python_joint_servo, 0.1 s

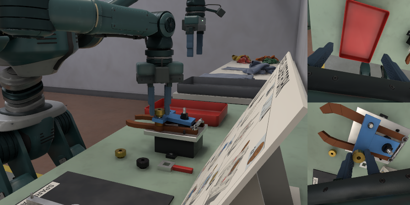R joints 90 21 -94 91 -90 86 128, 464 -45 107, -1 0 -100, 84 54 -1, 27. L joints -41 132 40 99 120 -78 34, 458 299 231, 0 0 -100, 0 -100 0, 110. Torso joints 426. Base. Camera 727 -672 294, -40 89 -24, 91 40 -2
right.servo_j([1.572, 0.360, -1.641, 1.592, -1.565, 1.507, 2.238])
right.gripper.move(0.027)
left.servo_j([-0.708, 2.308, 0.703, 1.729, 2.087, -1.357, 0.594])
left.gripper.move(0.110)
torso.move(0.426)
base.move(0.000, 0.000, 0.000)

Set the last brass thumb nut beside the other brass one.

right.servo_j([1.569, 0.367, -1.638, 1.599, -1.568, 1.502, 2.108])
right.gripper.move(0.020)
